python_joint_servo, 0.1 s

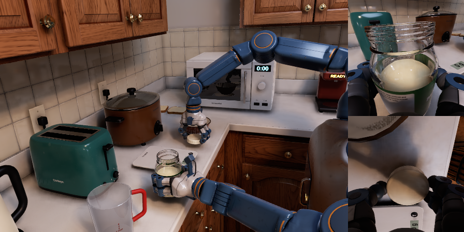R joints 11 68 20 63 -47 59 -148, 610 -154 50, 0 0 -100, -99 11 0, 61, tips 0 -40 115, 16 44 117, -16 42 117. L joints 76 92 59 108 -60 -21 33, 576 199 76, 91 -41 -9, -41 -91 0, 74, tips 0 48 116, 14 -49 118, -16 -49 118. Torso joints 319. Camera 274 858 531, 36 -87 -34, -93 -37 -6
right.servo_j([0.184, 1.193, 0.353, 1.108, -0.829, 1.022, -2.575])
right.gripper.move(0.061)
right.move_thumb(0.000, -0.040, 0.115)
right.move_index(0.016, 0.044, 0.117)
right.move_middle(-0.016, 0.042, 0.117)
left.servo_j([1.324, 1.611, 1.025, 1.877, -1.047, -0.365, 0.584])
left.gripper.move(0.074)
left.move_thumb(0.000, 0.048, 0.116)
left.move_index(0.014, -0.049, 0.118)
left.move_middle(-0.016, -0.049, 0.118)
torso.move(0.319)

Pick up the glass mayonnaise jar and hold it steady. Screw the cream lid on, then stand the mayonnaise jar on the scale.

right.servo_j([0.167, 1.097, 0.385, 1.164, -0.815, 1.067, -2.616])
right.gripper.move(0.046)
right.move_thumb(0.000, -0.016, 0.106)
right.move_index(0.015, 0.019, 0.110)
right.move_middle(-0.015, 0.020, 0.111)
left.servo_j([1.221, 1.549, 0.963, 1.957, -0.871, -0.510, 0.477])
left.gripper.move(0.059)
left.move_thumb(0.000, 0.022, 0.109)
left.move_index(0.015, -0.025, 0.114)
left.move_middle(-0.015, -0.025, 0.114)
